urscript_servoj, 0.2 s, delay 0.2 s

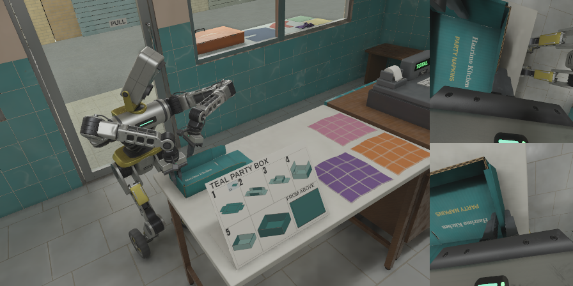R joints 127 16 -128 93 -51 66 64, 451 -63 880, 1 3 -100, -14 -99 -3, 16. L joints 111 41 -99 115 116 -70 -28, 368 66 904, -5 -34 -94, -99 14 0, 0. Torso joints 268. Base. Camera 1429 -540 1732, -69 49 -54, 63 77 -10
servoj([2.2243, 0.2731, -2.2329, 1.6176, -0.8928, 1.1456, 1.1243]) # right
rq_move(219) # right
servoj([1.9400, 0.7230, -1.7263, 2.0085, 2.0192, -1.2261, -0.4848]) # left
rq_move(255) # left
set_torso([0.268])
set_base([0.000, 0.000, 0.0000])

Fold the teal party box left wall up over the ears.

servoj([2.2192, 0.2507, -2.2446, 1.6031, -0.8991, 1.1641, 1.1295]) # right
rq_move(236) # right
servoj([1.9393, 0.7222, -1.7262, 2.0062, 2.0200, -1.2267, -0.4861]) # left
set_base([0.000, 0.000, 0.0003])
